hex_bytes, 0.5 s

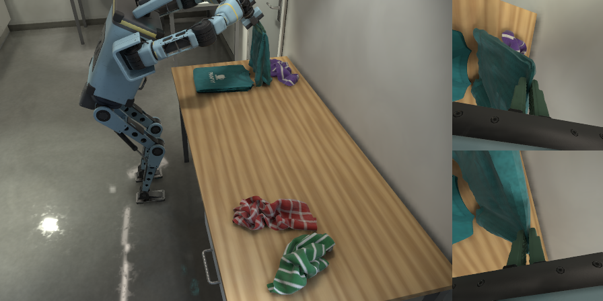R 198 783 1940, 61 78 9, 77 -62 12, 7. L 166 776 2125, 61 79 10, 78 -62 12, 7. Base. Camera 1893, 0 64 77, 100 0 0

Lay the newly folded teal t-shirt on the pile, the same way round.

7FC58C6FB800800800F1A80658570F800800800F5F800800800
